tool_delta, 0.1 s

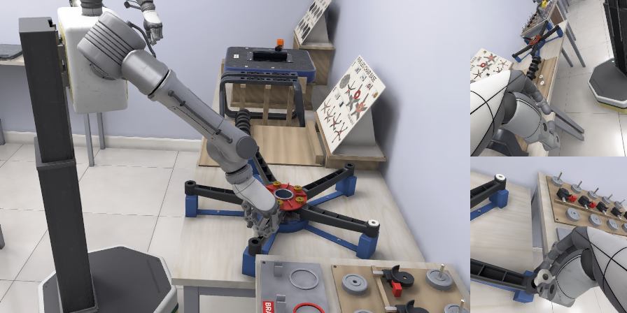R 81 683 947, -7 98 16, 84 15 -51, 19, tips 15 31 134, 26 67 135, 7 66 134, -11 47 60. L -361 527 2118, 0 100 0, -54 0 84, 4, tips 17 -36 122, 19 -66 124, 7 -47 80, -11 -43 71. Base. Camera 1620, 2 46 89, 100 -4 0

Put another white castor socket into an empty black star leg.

R501498511500500500485t495515496i498491497m500494498r500499500 L500500500500500500499t500500500i500500500m500500500r500500500 B500500500
